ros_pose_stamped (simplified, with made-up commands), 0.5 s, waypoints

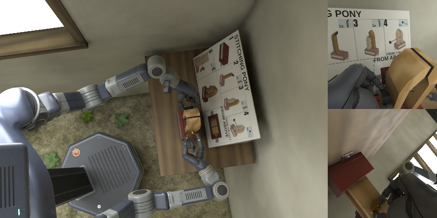R 551 -69 946, 47 88 6, -83 47 -30, 10, tips 15 29 124, 15 65 125, 7 43 74, -10 41 66, -21 39 59. L 587 41 953, -20 -61 -76, -95 31 0, 16, tips 16 -25 124, 15 -68 125, 6 -45 63, -10 -43 56, -22 -42 51. Base. Camera 402 -115 2169, 7 16 -98, 90 -43 0
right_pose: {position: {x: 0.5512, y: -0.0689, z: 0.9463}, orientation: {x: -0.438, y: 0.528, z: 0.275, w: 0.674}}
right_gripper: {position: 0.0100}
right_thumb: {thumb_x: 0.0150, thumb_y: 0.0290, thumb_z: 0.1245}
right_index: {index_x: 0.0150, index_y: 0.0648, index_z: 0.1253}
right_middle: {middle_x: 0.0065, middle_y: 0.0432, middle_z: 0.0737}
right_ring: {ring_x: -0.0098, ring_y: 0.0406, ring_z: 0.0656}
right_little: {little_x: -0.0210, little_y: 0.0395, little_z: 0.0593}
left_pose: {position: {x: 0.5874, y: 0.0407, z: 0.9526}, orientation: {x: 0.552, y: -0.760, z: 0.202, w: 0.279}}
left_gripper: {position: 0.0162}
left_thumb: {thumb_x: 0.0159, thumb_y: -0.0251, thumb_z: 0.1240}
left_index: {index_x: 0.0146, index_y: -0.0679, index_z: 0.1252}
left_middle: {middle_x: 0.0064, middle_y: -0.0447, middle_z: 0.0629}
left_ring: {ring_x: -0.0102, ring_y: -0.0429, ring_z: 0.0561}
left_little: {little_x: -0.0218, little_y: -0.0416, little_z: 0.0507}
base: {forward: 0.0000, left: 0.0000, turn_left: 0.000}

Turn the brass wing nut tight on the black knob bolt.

right_pose: {position: {x: 0.5478, y: -0.0850, z: 0.9442}, orientation: {x: -0.552, y: 0.324, z: 0.082, w: 0.763}}
right_gripper: {position: 0.0090}
right_thumb: {thumb_x: 0.0163, thumb_y: 0.0299, thumb_z: 0.1244}
right_index: {index_x: 0.0141, index_y: 0.0637, index_z: 0.1250}
right_middle: {middle_x: 0.0061, middle_y: 0.0432, middle_z: 0.0730}
right_ring: {ring_x: -0.0102, ring_y: 0.0408, ring_z: 0.0647}
right_little: {little_x: -0.0211, little_y: 0.0396, little_z: 0.0591}
left_pose: {position: {x: 0.5876, y: 0.0412, z: 0.9519}, orientation: {x: 0.551, y: -0.760, z: 0.202, w: 0.279}}
left_gripper: {position: 0.0013}
left_thumb: {thumb_x: 0.0167, thumb_y: -0.0433, thumb_z: 0.1190}
left_index: {index_x: 0.0174, index_y: -0.0484, index_z: 0.1193}
left_middle: {middle_x: 0.0065, middle_y: -0.0446, middle_z: 0.0630}
left_ring: {ring_x: -0.0106, ring_y: -0.0424, ring_z: 0.0558}
left_little: {little_x: -0.0211, little_y: -0.0408, little_z: 0.0513}
base: {forward: 0.0000, left: -0.0001, turn_left: 0.000}
